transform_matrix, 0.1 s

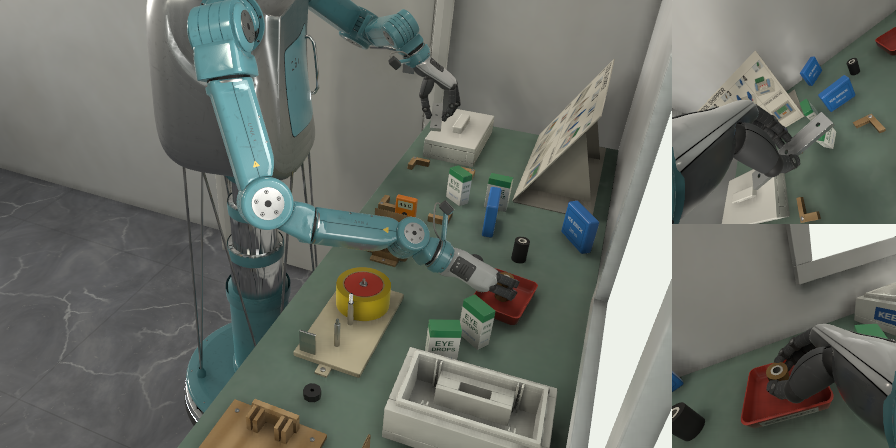R 586 -259 55, 63 53 -57, 65 -76 0, 25, tips 16 26 124, 24 66 125, 6 66 125. L 424 170 208, 0 0 -100, -100 1 0, 21, tips 15 -29 124, 21 -65 126, 4 -66 125. Base. Camera 405 -1292 846, -13 82 -56, 99 16 2
right matrix: 0.432 0.646 0.629 0.586 0.369 -0.763 0.531 -0.259 0.823 0.003 -0.568 0.055; gripper: 0.025; thumb: 0.016 0.026 0.124; index: 0.024 0.066 0.125; middle: 0.006 0.066 0.125
left matrix: -0.011 -1.000 0.002 0.424 -1.000 0.011 0.002 0.170 -0.002 -0.002 -1.000 0.208; gripper: 0.021; thumb: 0.015 -0.029 0.124; index: 0.021 -0.065 0.126; middle: 0.004 -0.066 0.125
base: 0.000 0.000 0.000

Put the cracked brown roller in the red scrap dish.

right matrix: 0.433 0.645 0.630 0.586 0.368 -0.764 0.529 -0.259 0.823 0.003 -0.568 0.049; gripper: 0.010; thumb: 0.018 0.045 0.118; index: 0.023 0.056 0.123; middle: 0.006 0.057 0.122
left matrix: -0.011 -1.000 0.002 0.424 -1.000 0.011 0.001 0.170 -0.002 -0.002 -1.000 0.208; gripper: 0.007; thumb: 0.016 -0.041 0.121; index: 0.020 -0.057 0.124; middle: 0.004 -0.062 0.124
